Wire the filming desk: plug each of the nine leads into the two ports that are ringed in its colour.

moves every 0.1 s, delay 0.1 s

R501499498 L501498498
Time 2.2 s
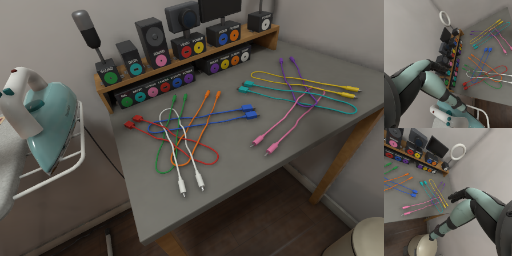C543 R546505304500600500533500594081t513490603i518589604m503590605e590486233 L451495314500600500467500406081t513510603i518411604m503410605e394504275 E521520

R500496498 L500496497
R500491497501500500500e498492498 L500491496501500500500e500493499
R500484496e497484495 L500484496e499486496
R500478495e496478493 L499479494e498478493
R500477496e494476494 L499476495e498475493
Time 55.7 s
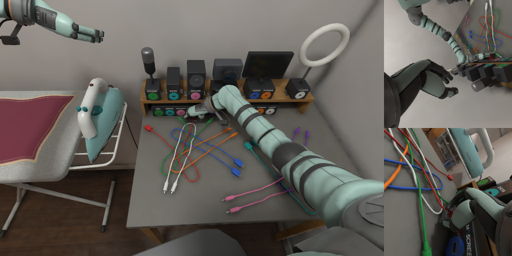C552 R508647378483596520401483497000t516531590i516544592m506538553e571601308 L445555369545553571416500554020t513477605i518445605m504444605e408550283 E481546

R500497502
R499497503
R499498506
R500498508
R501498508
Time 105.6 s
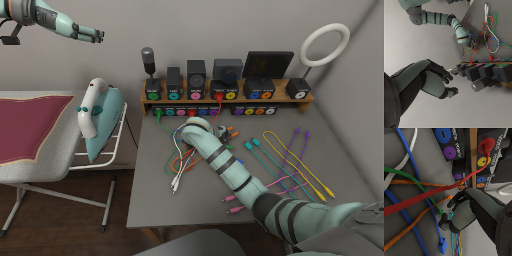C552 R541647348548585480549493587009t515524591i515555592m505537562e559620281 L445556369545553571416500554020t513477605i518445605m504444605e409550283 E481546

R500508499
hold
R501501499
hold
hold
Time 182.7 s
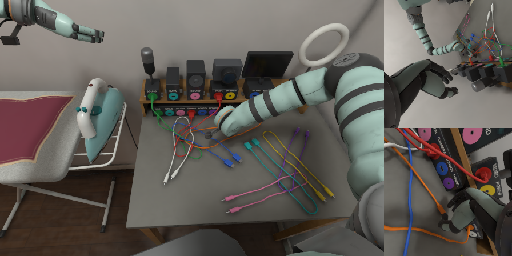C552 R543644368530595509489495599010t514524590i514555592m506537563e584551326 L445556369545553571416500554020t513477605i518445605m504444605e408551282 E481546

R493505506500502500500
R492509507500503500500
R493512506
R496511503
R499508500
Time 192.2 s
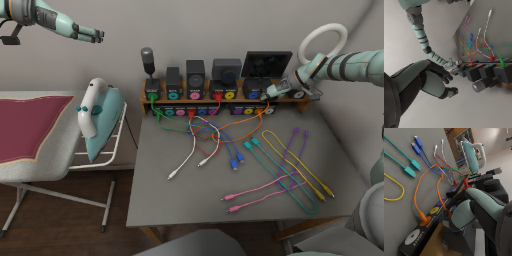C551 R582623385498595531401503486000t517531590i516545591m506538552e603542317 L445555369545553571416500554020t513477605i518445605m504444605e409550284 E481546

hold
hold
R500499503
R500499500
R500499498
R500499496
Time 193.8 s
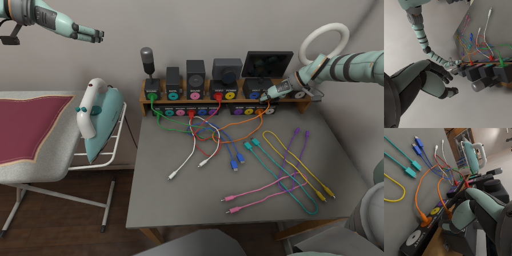C552 R582623383498595531401503486011t514523591i514556592m505537561e604540314 L445555369545554571416500554020t513477605i518445605m504444605e408551282 E481546

hold
R500495498
R500490497
R498484494501499500500
R497478490501498500500
R492477485500493500500
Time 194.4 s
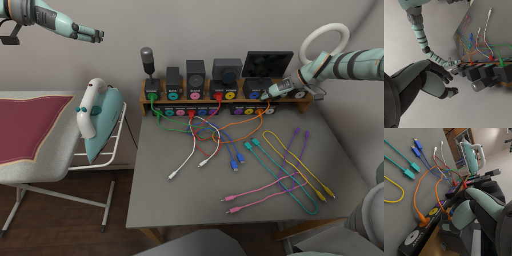C552 R582619381498595532401503485010t514524591i515556592m505537562e607536311 L445555369545554571416500554020t513477605i518445605m504444605e408551282 E481546

R485482480500486501500
R478489477500480502500
R473495475500475502500
R470498474500473502500
R469499474500472502500e488499510
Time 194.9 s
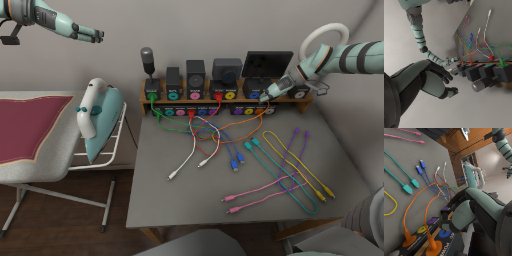C552 R571613371486594530412501453010t514524591i515556592m505537562e608532310 L445555369545554571416500554020t513477605i518445605m504444605e408551282 E481546

R469499473499472503500e486500512
R468498473499472503500e484500513
R468498474499472503500
R469499475499472502500
R469499475499472502500
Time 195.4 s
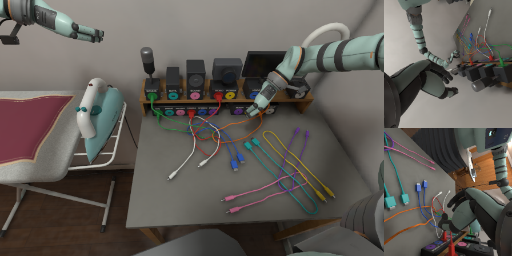C552 R553613356468593516448497415010t514524591i515556592m505537562e600531316 L445555369545554571416500554020t513477605i518445605m504444605e408550282 E481546

R468499474499472502500
R468499474498472502500
R468499474498472502500
R468499475498472502500
R468498475498472502500e463500515
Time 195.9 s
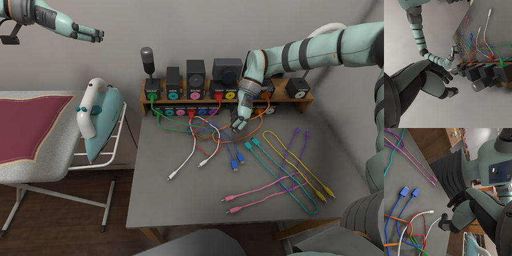C552 R534613341461592492505493400010t514524591i515556592m505537562e587532323 L445555369545554571416500554020t513477605i518445605m504444605e408550282 E481546

R470501477498474502500
R474506479498477502500
R481514484499483501500
R489524490500491500500
R496531495500496501500
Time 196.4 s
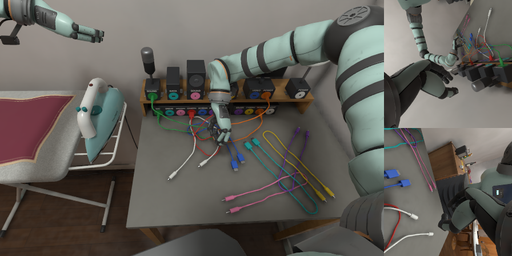C552 R523618332465591476540491409010t514524591i515556592m505537562e571536329 L445555369545553571416500554020t513477605i518445605m504444605e408551282 E481546

R500535497
R501536498
R501535498
R500529498
R500519498
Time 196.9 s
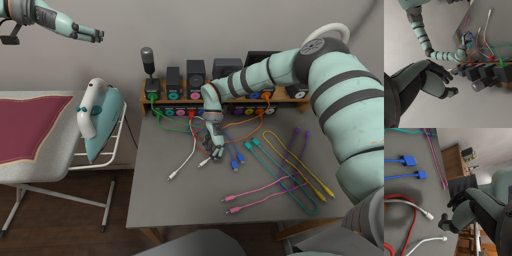C552 R522638330465590475542491410010t514524591i515556592m505537562e566550330 L445555368545554571416500554020t513477605i518445605m504444605e408551282 E481546

R501510499
R501503499
hold
hold
hold
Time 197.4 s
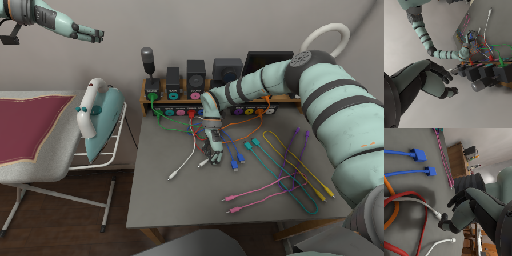C552 R522643330465590475541491409010t514524591i515556592m505537562e566553330 L445555368545553571416500554020t513477605i518445605m504444605e408551282 E481546

hold
hold
R501499499
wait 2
R500498499
R500499499
R500503499
R499508499
R499512500
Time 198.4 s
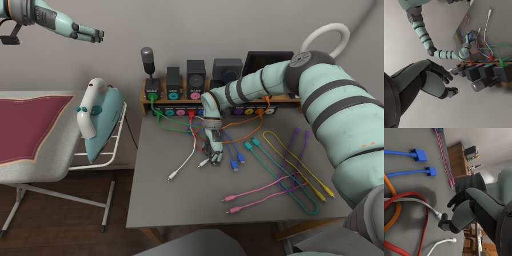C552 R522644331465590475541491409010t514524591i515556592m505537562e565554330 L445555368545553571416500554020t513477605i518445605m504444605e408551282 E481546

R500514500
R500512499
R500507498
hold
R501501498
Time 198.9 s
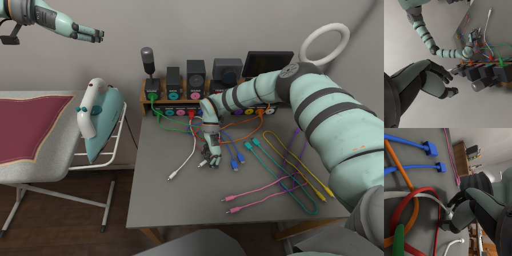C552 R522650331465590475541491409010t514524590i515556592m505537562e563559329 L445555368545553571416500554020t513477605i518445605m504444605e408551282 E481546

hold
Rt501499501
Rt501502501i500497500
Rt501504501i500495500
Ri500495500
Ri501495500
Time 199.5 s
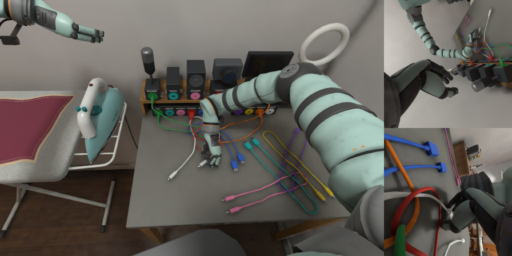C552 R522650331465590476541492409005t513527590i515551592m505537562e563559329 L445555369545553571416500554020t513477605i518445605m504444605e408551282 E481546

Ri501495500
Ri500495500
Rt501502500i500495500
Rt501503500i500495500
Rt501504500i501495500
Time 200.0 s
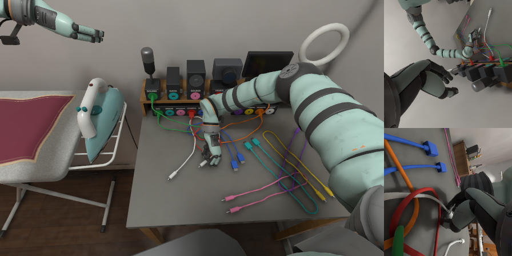C552 R522650331465590475541491409000t514529590i515547592m505537562e563559330 L445555369545553571416500554020t513477605i518445605m504444605e408551283 E481546

Rt501500500i500499500
Rt501503498i501496498m500500499
Rt501505497i501494497m500500497
hold
R501497499m500500497
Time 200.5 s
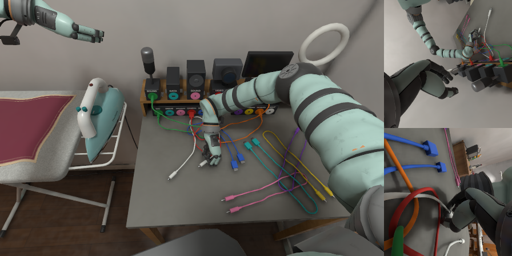C552 R522650331465590475541491409000t514530590i516545591m505537560e563559330 L445555369545553571416500554020t513477605i518445605m504444605e408551283 E481546

R501493499m500500497
R503486500t501504499i501496498
R504479499t501502500i501497499m500500497
R504480499i500498499e503484501
R503485499m500500499
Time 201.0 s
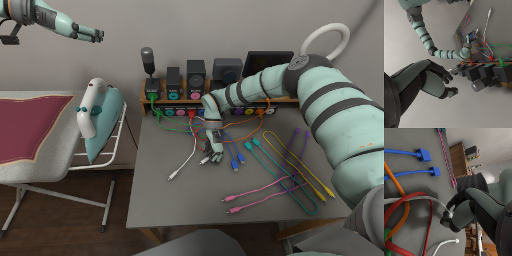C552 R524643331465590476541492409000t514530590i516545592m505537556e566553330 L445555369545553571416500554020t513477605i518445605m504444605e408551282 E481546

R501491499i500497499
R501497499m500500501
hold
hold
R502496499501503501500
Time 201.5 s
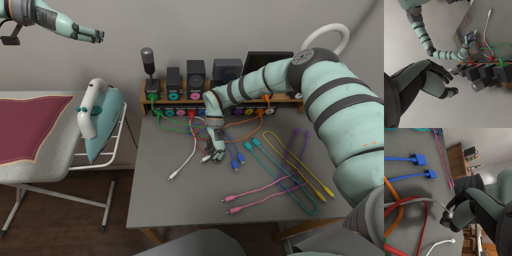C552 R524642331465590476541491409000t514530591i516545592m505537556e566551330 L445556369545553571416500554020t513477605i518445605m504444605e408551282 E481546

R504494500502508503500
R506491501504514507500
R508488502505520510500t501504498
R511487503506524511500i501496498
R511486503506525512500t501505498m500500499
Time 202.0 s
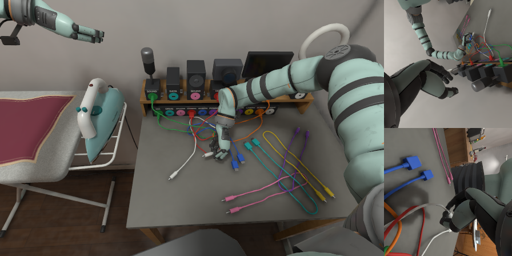C552 R527637333449586495513503401000t514530590i516545592m505537556e585547326 L445556369545553571416500554020t513477605i518445605m504444605e408551282 E481546

R510486503506525512500i501495497
R510486503506525512500t501506498m500500498
R509487503507525512500t501506497i501494496
R509487503507525511500i501494497m500501498
R511488502508525508500
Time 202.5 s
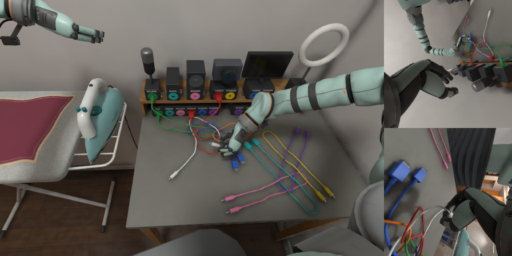C552 R532630337438571533465513407000t515530590i516545592m505537554e608545312 L445556369545553571416500554020t513477605i518445605m504444605e408551282 E481546

R512489502509526505500
R513491502509526503500
R514492502509527501500
R513492502509527500500t501505498i501495497m500500499
R513492502510527500500t501506498
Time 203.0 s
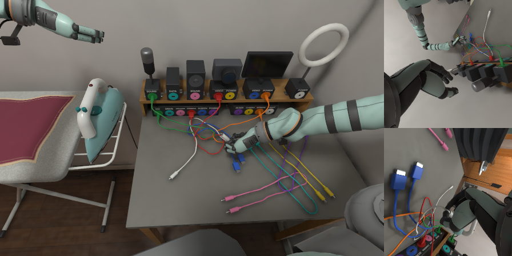C552 R541625340466559573421524443000t515530590i516544592m505538553e620543298 L445556369545553571416500554020t513477605i518445605m504444605e408551283 E481546

R514492502510527499500i501494497
R515492503510527499500t501506497
R514491504510527500500
R512491504510527500500
R512492505510527500500
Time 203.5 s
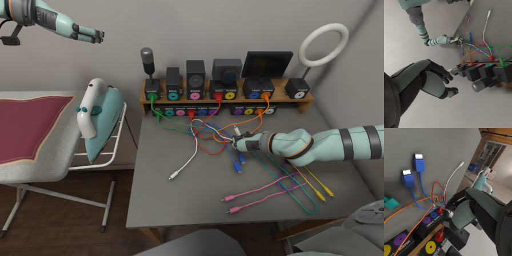C552 R549622343504547588406531488000t515531590i517544592m505538552e626552288 L445556369545554571416500554020t513477605i518445605m504444605e408551283 E481546

R512492505510527500500
R514492505510528500500
R516492505509528500500
R521493505507528500500
R525494505506528500500
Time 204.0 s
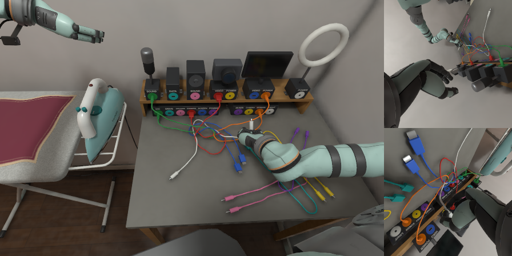C552 R560618346549534580414529541000t515531590i517544592m505538552e625568286 L445556369545554571416500554020t513477605i518445605m504444605e408551283 E481546

R528493505505529501500
R530494505504529501500
R531494506504529501500e491526496
R532494506504529501500
R532494506504529501500
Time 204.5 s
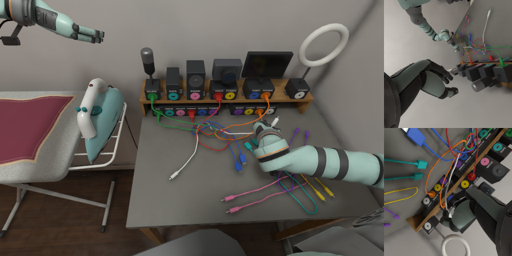C552 R579615348584530546447524581000t515531590i517545592m505538552e621581283 L445556369545553571416500554020t513477605i518445605m504444605e408551283 E481546

R532493506504529502500
R532492505504527502500
R531490504504525501500
R529484500505522500500
R526479495506518499500e494511497
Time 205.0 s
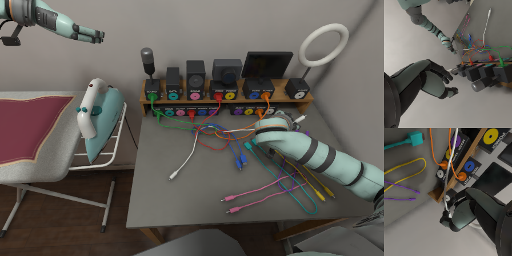C552 R597610348595531504491516598000t515531590i517544592m505538552e615595279 L445556369545554571416500554020t513477605i518445605m504444605e408551283 E481546

R524475491507514499500e499505495
R524471489508511498500
R524469489508511498500
R524470488508511498500
R523470488507511497500
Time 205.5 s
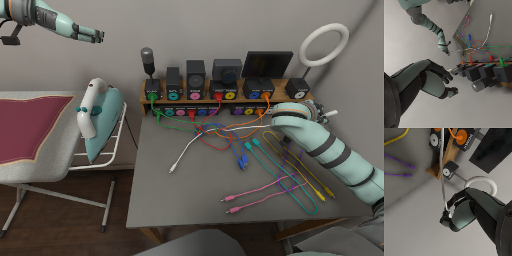C552 R612594342594530485516501599000t515531590i517544592m505538552e615596274 L445556369545553571416500554020t513477605i518445605m504444605e408551283 E481546

R524470489507511497500
R524470489507511498500e496506498
R524470488507511498500e493509500
R524470488507511498500e493508502
R522471489507510498500e496503504
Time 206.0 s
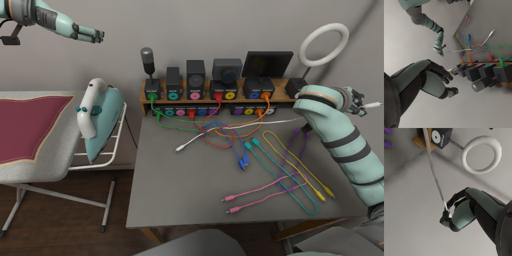C552 R625578336590531469536488593000t515531590i517544592m505538552e613599273 L445555369545554571416500554020t513477605i518445605m504444605e408551283 E481546

R514481492504506498500e499499503
hold
hold
hold
hold
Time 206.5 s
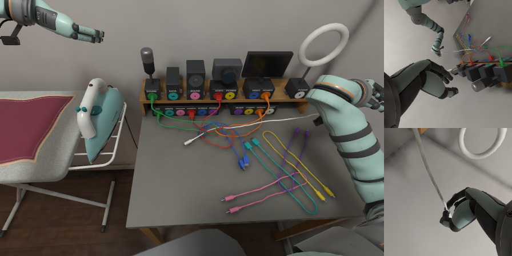C552 R628575334589530467538486591000t515531590i517544592m505538552e613599273 L445556369545554571416500554020t513477605i518445605m504444605e408550283 E481546

hold
R499498498
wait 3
R500496498
R502492498500500499500
R504486497499500498500
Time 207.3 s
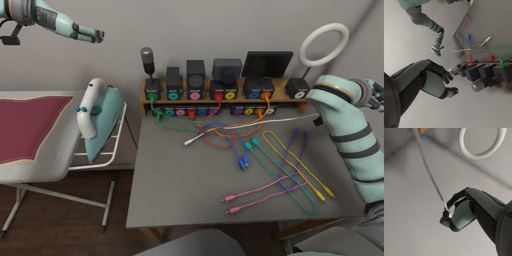C552 R628575334590530467538486591000t515531590i517544592m505538552e613599274 L445556369545554571416500554020t513477605i518445605m504444605e408550283 E481546

R506482495498500498500
R507480494498500498500e501497505
R508479494498501498500
R507479495498501497500
R507478495498500497500
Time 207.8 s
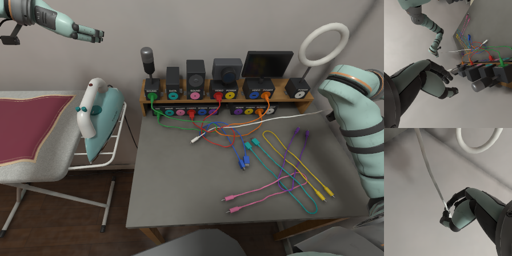C552 R632564332591524465538488592000t515531590i517544592m505538552e615596276 L445555369545554571416500554020t513477605i518445605m504444605e408550283 E481546

R508478495498500497500
R508479494498500497500
R508479494498500498500
R507478495498500498500
R507478495498500497500
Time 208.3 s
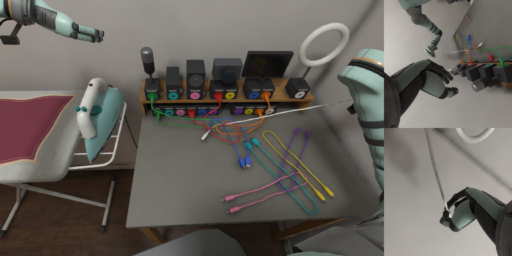C552 R636554330591520465538490592000t515531590i517544592m505538552e618590277 L445555369545554571416500554020t513477605i518445605m504444605e408550283 E481546

R508478494498500497500e509485501
R507479493498500497500e508485501
R506479493e506487502
R504478492501501498500
R502478491503501497500
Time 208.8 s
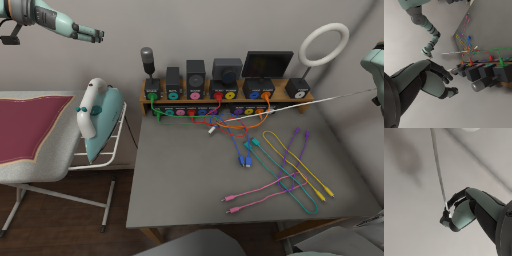C552 R640542327592514464538490592000t515531590i517544592m505538552e622584278 L445556369545553571416500554020t513477605i518445605m504444605e408551283 E481546

R500478490503500497500
R499478490503500497500
R499478490504501497500
R500479491504501497500
R500487494503500498500
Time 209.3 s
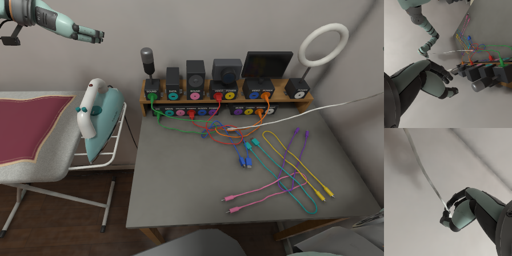C552 R640532323592512464538483591000t515531590i517544592m505538552e623580280 L445556369545554571416500554020t513477605i518445605m504444605e408551283 E481546

R499495497
hold
hold
hold
hold
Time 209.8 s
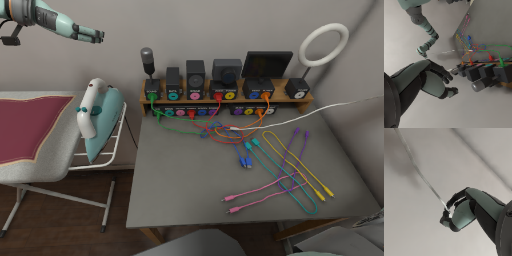C552 R640530323593512464538481591000t515531590i517544592m505538552e624579280 L445556369545554571416500554020t513477605i518445605m504444605e408551283 E481546

hold
hold
hold
hold
hold
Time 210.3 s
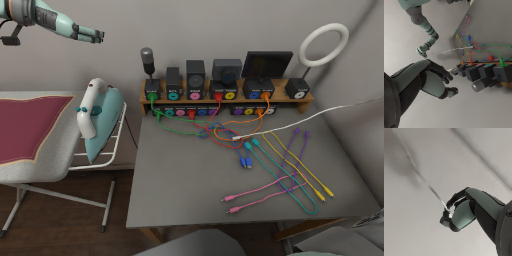C552 R640530323593512464538481591000t515531590i517544592m505538552e624579280 L445556369545554571416500554020t513477605i518445605m504444605e408551283 E481546

hold
hold
hold
hold
hold
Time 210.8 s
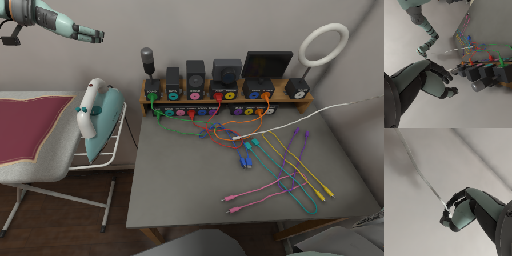C552 R640530323593512464538481591000t515531590i517544592m505538552e624579280 L445556369545554571416500554020t513477605i518445605m504444605e408551283 E481546

hold
hold
hold
hold
R500494496
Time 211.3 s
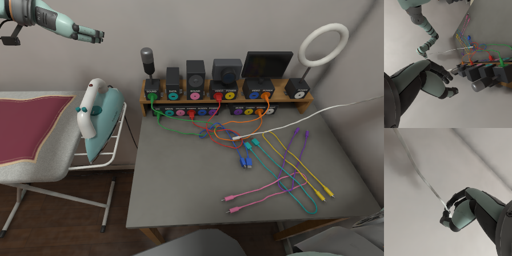C552 R640530323593512464538481591000t515531590i517544592m505538552e624579280 L445556369545554571416500554020t513477605i518445605m504444605e408551283 E481546

R500490494501500499500
R499485493503500498500e504491501
R499480491504501498500e505488502
R499478490504501498500
R499477490504500497500
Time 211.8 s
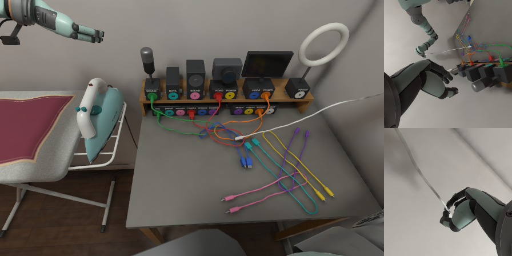C552 R640523320593511464538477590000t515531590i517544592m505538552e625575281 L445555369545554571416500554020t513477605i518445605m504444605e408550283 E481546

R500477489504500497500
R500477489504501497500
R499478490504501497500
R499478490504500497500
R499478490504500497500t500505498i500495497
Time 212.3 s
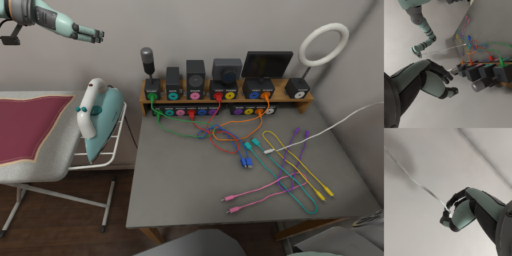C552 R640511315593509464537467587000t515531590i517544592m505538552e627568282 L445556369545554571416500554020t513477605i518445605m504444605e408550283 E481546

R499478490504501497500t500503499i499496498m500500501
R499478490504501497500i499497498m500499502
R499479490504500497500i500497498m500499503e504486498
R499483492503500498500e504488497
R500488494502500499500m500500502
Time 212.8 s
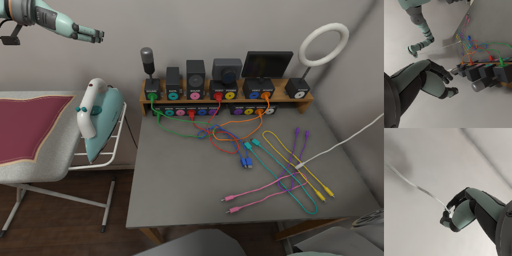C552 R640501311593507464536460585000t514530590i516545592m505537555e628561282 L445556369545554571416500554020t513477605i518445605m504444605e408550283 E481546

R500493496
hold
hold
hold
hold
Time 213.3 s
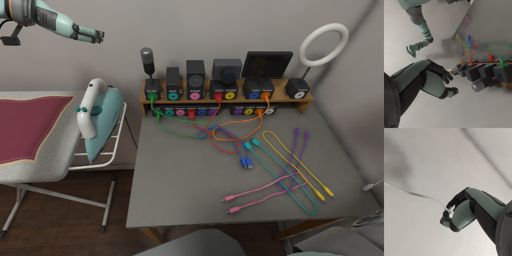C552 R640499310593507464535459584000t514530590i516545592m505537556e628560282 L445556369545554571416500554020t513477605i518445605m504444605e408551283 E481546

hold
hold
hold
hold
hold
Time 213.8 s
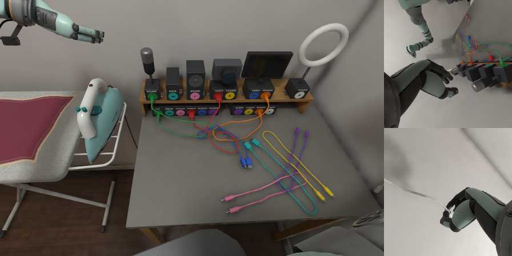C552 R640499310593507464535459584000t514530590i516545592m505537556e628560282 L445556369545554571416500554020t513477605i518445605m504444605e408551283 E481546

hold
hold
hold
hold
hold
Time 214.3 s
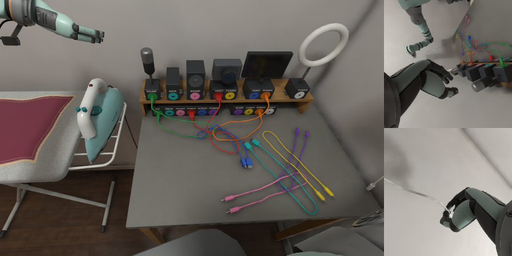C552 R640499310593507464535459584000t514530590i516545592m505537556e628560282 L445556369545554571416500554020t513477605i518445605m504444605e408551283 E481546

hold
hold
hold
hold
hold
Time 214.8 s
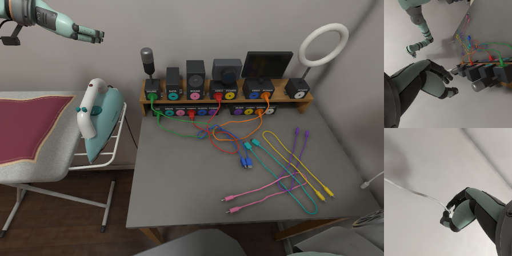C552 R640499310593507464535459584000t514530590i516545592m505537556e628560282 L445556369545554571416500554020t513477605i518445605m504444605e408551283 E481546

hold
hold
hold
hold
hold
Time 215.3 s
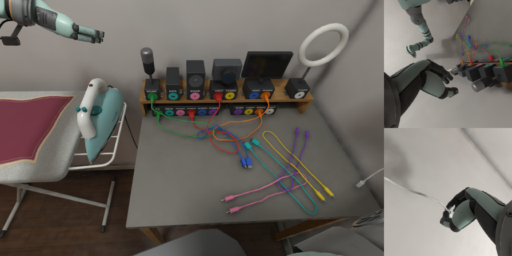C552 R640499310593507464535459584000t514530590i516545592m505537556e628560282 L445556369545554571416500554020t513477605i518445605m504444605e408551283 E481546

hold
hold
hold
hold
hold
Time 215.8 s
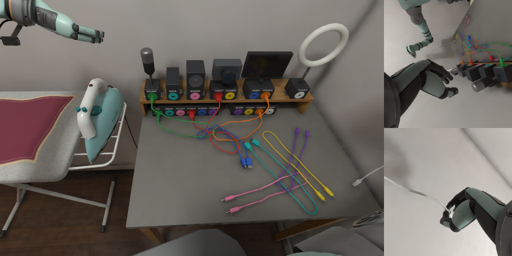C552 R640499310593507464535459584000t514530590i516545592m505537556e628560282 L445556369545554571416500554020t513477605i518445605m504444605e408551283 E481546

hold
hold
hold
hold
hold
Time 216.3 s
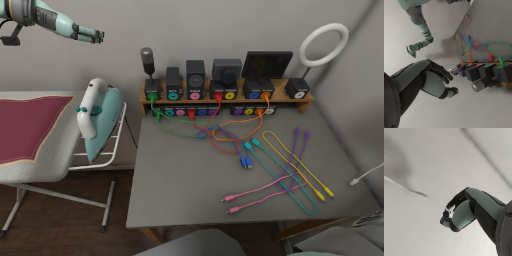C552 R640499310593507464535459584000t514530590i516545592m505537556e628560282 L445556369545554571416500554020t513477605i518445605m504444605e408551283 E481546

hold
hold
hold
hold
hold
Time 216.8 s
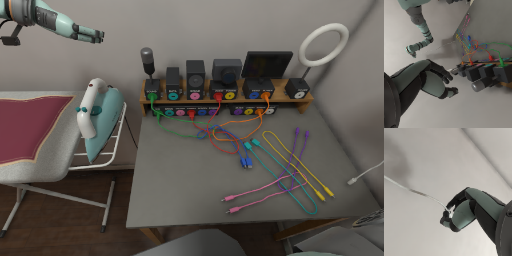C552 R640499310593507464535459584000t514530590i516545592m505537556e628560282 L445556369545554571416500554020t513477605i518445605m504444605e408551283 E481546

hold
hold
hold
hold
hold
